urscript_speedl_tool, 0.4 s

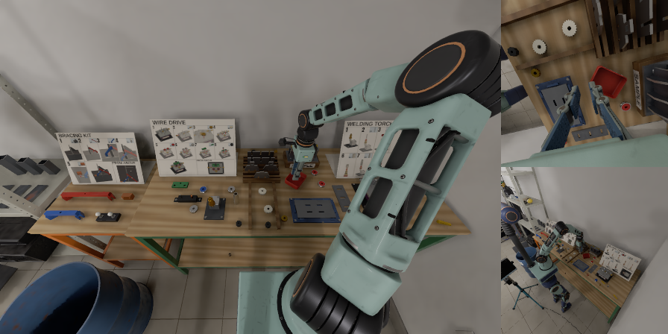R 203 593 502, 0 100 0, -1 0 100, 22. Base. Camera 730, 0 74 68, 100 0 0

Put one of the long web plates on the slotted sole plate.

speedl(in_tool([0.162, 0.192, -0.002, 0.00, 0.00, 0.00]), a=5)
rq_move(214)
set_base([0.000, 0.000, 0.000])
